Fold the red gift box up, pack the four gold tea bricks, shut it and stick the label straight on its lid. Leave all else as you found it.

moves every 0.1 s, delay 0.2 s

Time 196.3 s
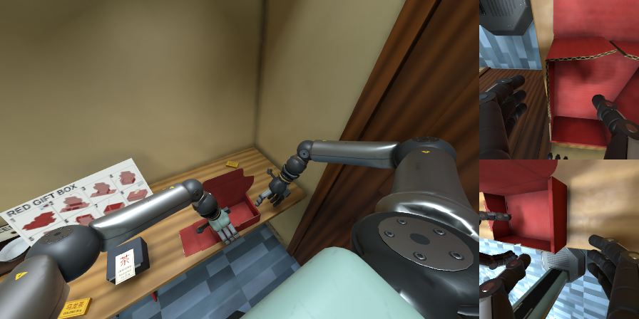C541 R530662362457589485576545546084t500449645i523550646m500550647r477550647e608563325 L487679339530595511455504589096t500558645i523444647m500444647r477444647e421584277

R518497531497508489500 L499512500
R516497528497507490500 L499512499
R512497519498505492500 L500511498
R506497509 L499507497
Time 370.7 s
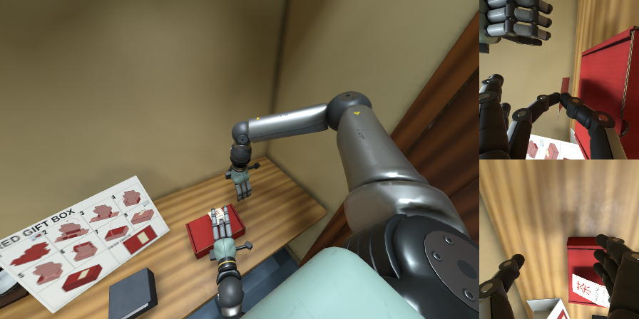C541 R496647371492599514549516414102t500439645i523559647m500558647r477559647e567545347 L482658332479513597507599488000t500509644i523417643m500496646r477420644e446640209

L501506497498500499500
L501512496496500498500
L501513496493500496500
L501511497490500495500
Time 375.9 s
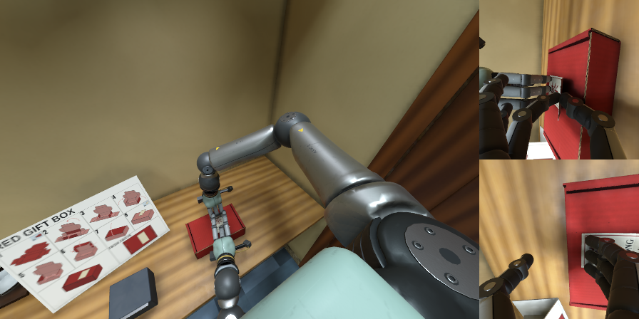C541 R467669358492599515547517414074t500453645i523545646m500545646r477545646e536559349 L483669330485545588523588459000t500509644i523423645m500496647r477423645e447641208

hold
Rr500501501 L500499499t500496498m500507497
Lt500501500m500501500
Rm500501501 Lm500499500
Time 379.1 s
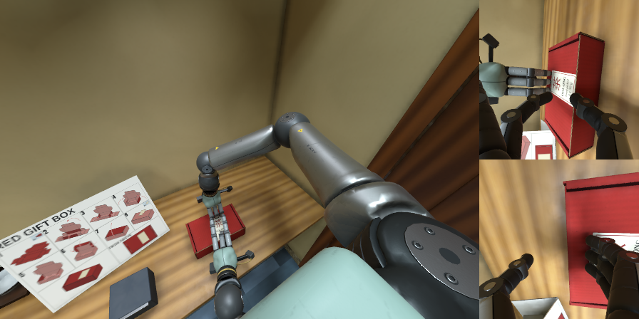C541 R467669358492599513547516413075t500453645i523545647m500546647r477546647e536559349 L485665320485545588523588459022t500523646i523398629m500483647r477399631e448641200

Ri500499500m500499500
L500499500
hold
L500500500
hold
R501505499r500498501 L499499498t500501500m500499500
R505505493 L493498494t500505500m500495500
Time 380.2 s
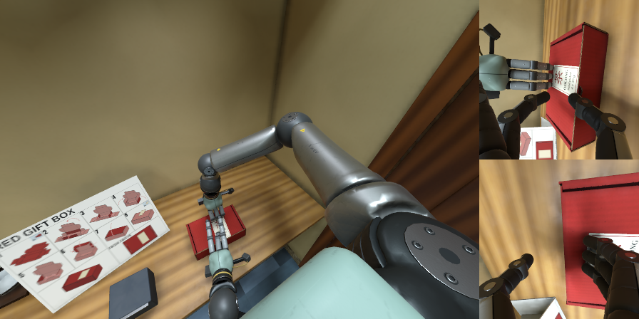C541 R469669354491599514547517413070t500453645i523542646m500541647r477540647e538559349 L481664317485545588523588459028t500524645i523398629m500478647r477399631e445641197

R514505474m500507500r500508501 L461493472m500492500
R513505476i500505500m500508500r500510500 L460492475
R512506480i500506500r500511500 L459493478
R509506487i500506500m500507500r500512500 L458493480e455478480
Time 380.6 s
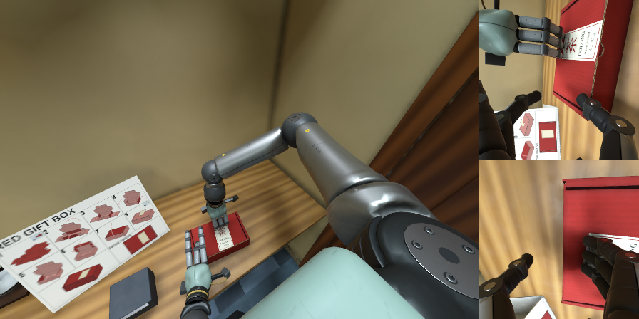C541 R474669345491599515547517413071t500453645i523542646m500542646r477539647e542559350 L465661305486545588523588458052t500535645i523398629m500466647r477399631e429637186

R505506493i500506500m500507500r500512500 L457493483e453475483
Ri500506500m500507500 L457493485e455471484
Ri500505501m500506501r500511501 L459493486
Rr500511500 L467494488
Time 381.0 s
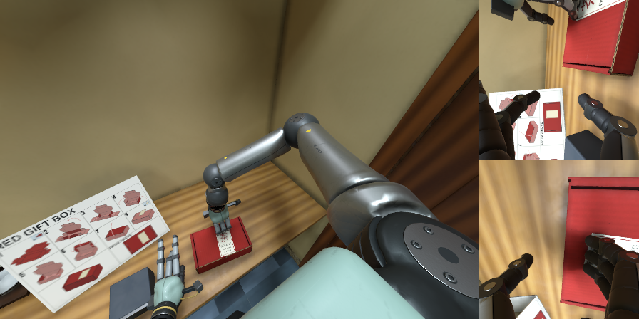C541 R476669342492599514547517413075t500453645i523545646m500545646r477543646e543560350 L446659297485545588523588458054t500537645i523398629m500465647r477399631e410628177

Rr500511500 L478496491
Rr500511500 L489497496
Rm500505501
R503506497
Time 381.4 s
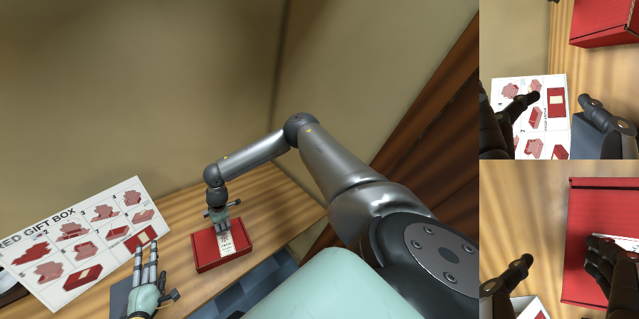C541 R476669342492599514547516413075t500453645i523545647m500546646r477546646e543560350 L433657292485545588523588459054t500537645i523398629m500465647r477399631e395616171

Rr500508500
hold
Rr500506501
L501500499
Rr500505501
Rr500504501
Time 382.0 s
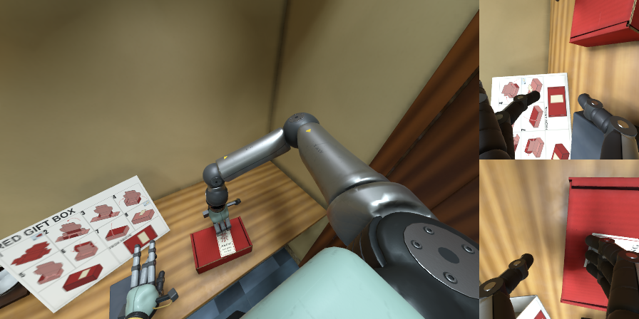C541 R476669342492599514547516413075t500453645i523545647m500545647r477548647e543560350 L433657292485545588523588459054t500537645i523398629m500465647r477399631e395616171

L501500500
hold
Rm500505500r500503500
R503502497t500495500i500510499m500510500r500508500
R502495498t500492500i500515499m500515500r500512500
R500485501t500489500i500519498m500518499r500516499
R499476503t500489500i500510499m500510499r500509499
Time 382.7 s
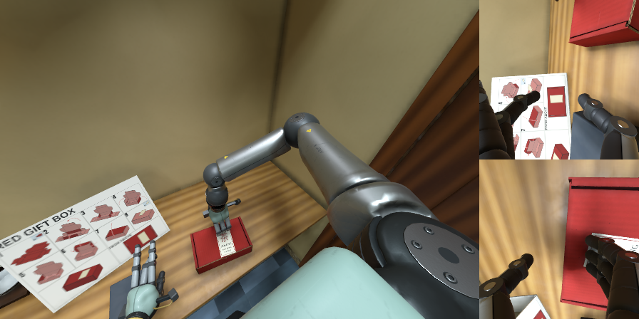C541 R477668341492599514548516413081t500451645i523549647m500550647r477551647e543559350 L433657292485545588523588459054t500537645i523398629m500465647r477399631e396616170

R501477507i500502501m500502500r500502500e504484501
R506484513i500497501m500497500r500498500e508487501
R513488520r500497500
R520487528
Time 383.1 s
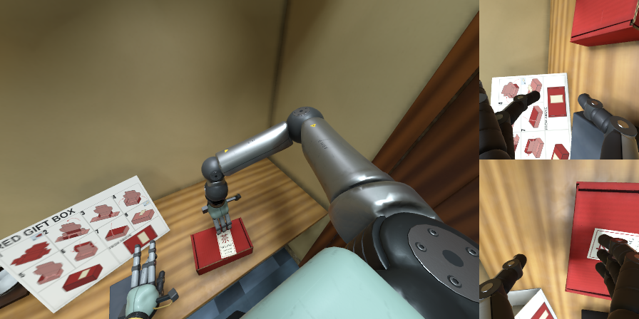C541 R477660344492598515547517414103t500441645i523562646m500562647r477562646e546553350 L433657292485545588523588459054t500537645i523398629m500465647r477399631e396616170

R525484532
R528483532
R528482532
R526483531
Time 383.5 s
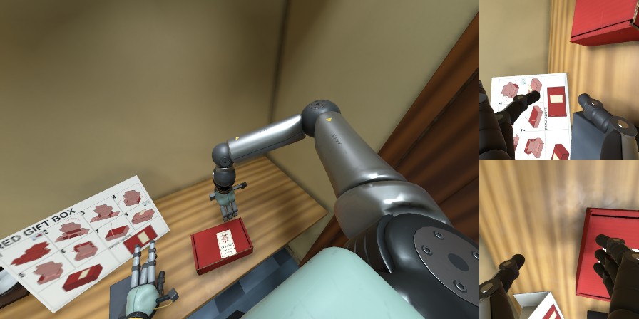C541 R485654356492599515547517414102t500439645i523559647m500559647r477559646e559549349 L433657292485545588523588459054t500537645i523398629m500465647r477399631e396616170

R523485527e521490495
R517489519
R510493512 L500499499
R504497504
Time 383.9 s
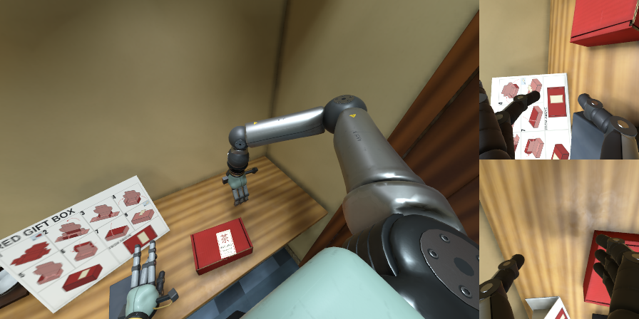C541 R494648368491599515547517414103t500439645i523559647m500559647r477559646e567546348 L433656292485545588523588459054t500537645i523398629m500465647r477399631e395616170

hold
hold
R495504492498501499500t500502500i500497500m500496500r500496500
R490509484494503497500t500506500i500493500m500493500r500492500
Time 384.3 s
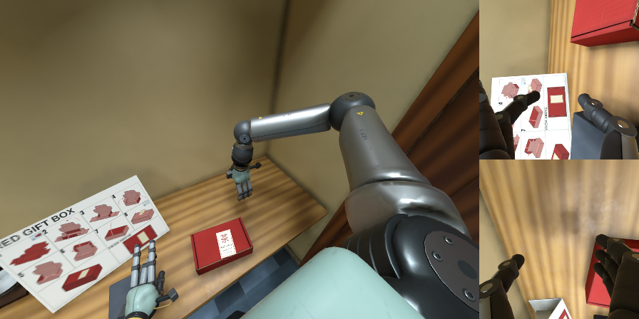C541 R497646371492598515547517414103t500439645i523559647m500559647r477559646e569545347 L433656292485545588523588459054t500537645i523398629m500465647r477399631e395616170

R484515474490505496500t500509500i500490500m500490500r500489500
R478519468488506495500t500510500i500489500m500489500r500489500
R476521463487506494500t500508500i500489500m500488500r500489500
R476520462486506494500t500506500i500488500m500488500r500489500
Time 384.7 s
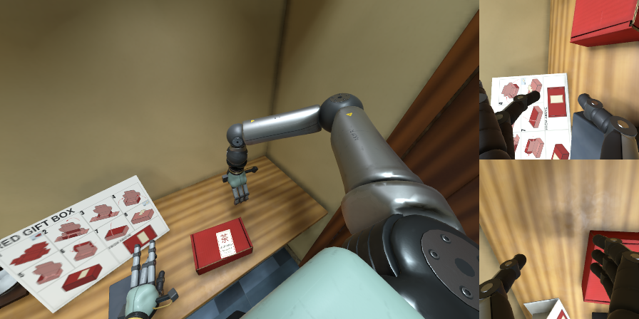C541 R493650365496600507544508411092t500443645i523553647m500553646r477552646e562547349 L433656292485545588523588459054t500537645i523398629m500465647r477399631e395616170

R477519462486506495500t500506500i500488500m500488500r500488500
R480518465487505495500t500507500i500495500m500495500r500495500
R486517471491504496500t500509500i500495500m500495500r500495500e472515498
R491516477494503498500t500509500i500496500m500496500r500497500e481511498
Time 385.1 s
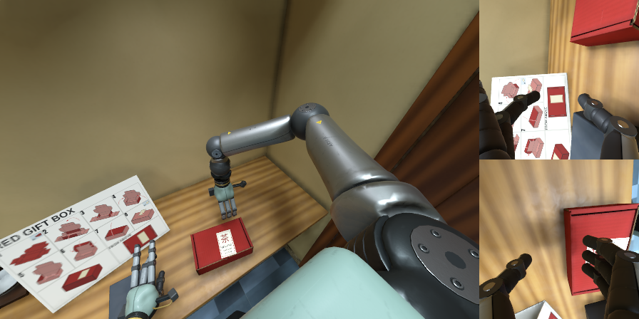C541 R483659349504599487536486408071t500451645i523540647m500539646r477539646e545554350 L433656292485545588523588459054t500537645i523398629m500465647r477399631e396616170

R498515484497502499500t500510500
R503515489t500507499i500495500m500495500r500495500
R503509494t500501500i500499500m500499500r500499500
Rt500502500
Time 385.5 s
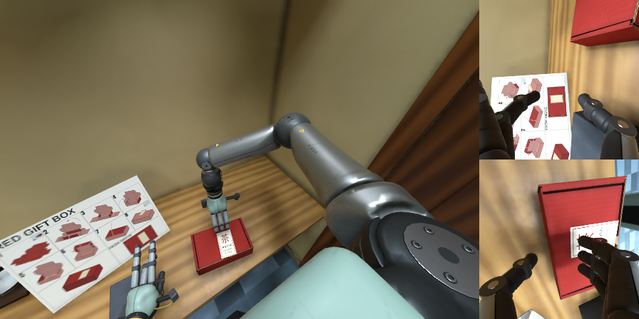C541 R479667338508597476530475408056t500460645i523535647m500534647r477535646e537560349 L433657292485545588523588459054t500537645i523398629m500465647r477399631e396616170

hold
hold
R501500499
hold
hold
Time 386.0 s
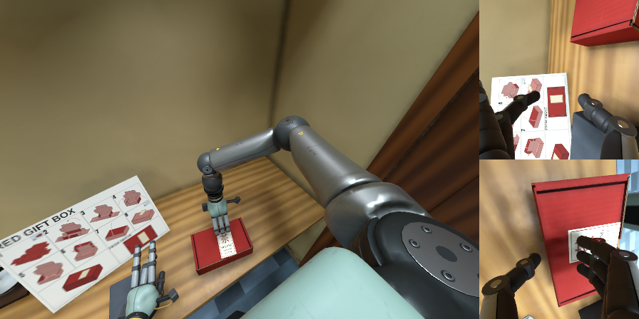C541 R480669337508597476530475408051t500464645i523533647m500533647r477533646e537562349 L433657292485545588523588459054t500537645i523398629m500465647r477399631e396616170

R501500500
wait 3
R503504497
R505509496
R505510497
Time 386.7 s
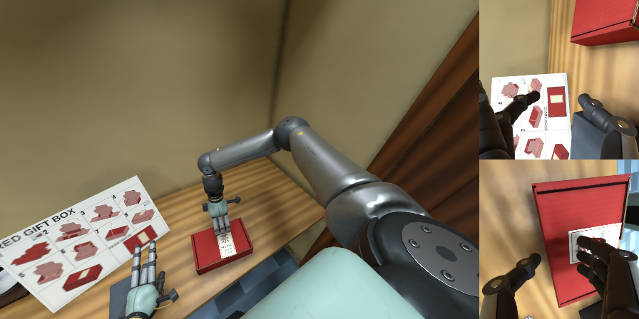C541 R480670337508597476530475408051t500464645i523533647m500533647r477533646e537562349 L433657292485545588523588459054t500537645i523398629m500465647r477399631e396616170

R502507498
R501505498
R501506499
hold
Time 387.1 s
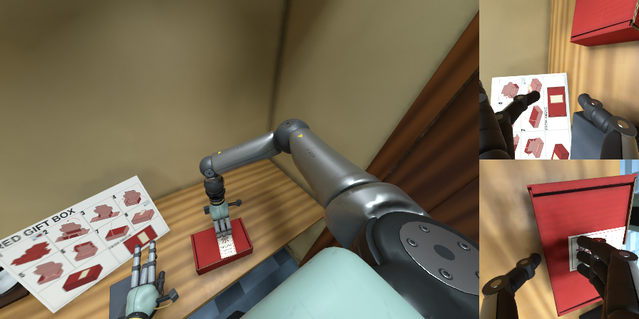C541 R481673336508597476530475408051t500464645i523533646m500533646r477533646e537564349 L433657292485545588523588459054t500537645i523398629m500465647r477399631e396616170

Rr500500501
R501505498m500500501
hold
hold
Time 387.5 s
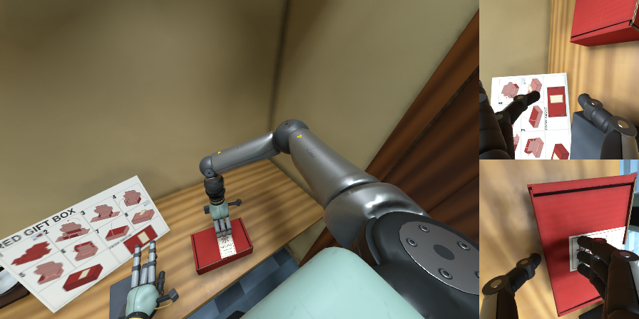C541 R481673336508596475530474408052t500464645i523534646m500534646r477534646e537564349 L433657293485545588523588459054t500537645i523398629m500465647r477399631e395616171

R501505499499499500500t500504500i500497501m500497501r500497501
R500505500498498499500t500507499i500493500m500493500r500493500
R500505501497497498500t500507500i500490500m500490500r500490500
R501505502497498498500i500489500m500490500r500490500
R501504504497498499500t500502500i500494500m500495500r500495500
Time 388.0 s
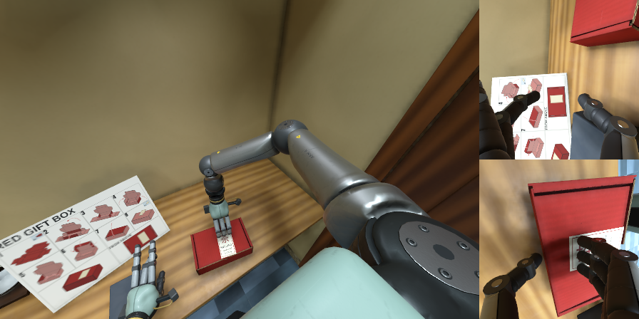C541 R480673336509596472531471410049t500467645i523534647m500533647r477533647e536564349 L433657293485545588523588459054t500537645i523398629m500465647r477399631e395616171

R501504504498498499500t500499500i500494500m500494500r500494500
R501504503499498499500t500499500i500493499m500494499r500494499
R501504502500499500500
R502503502
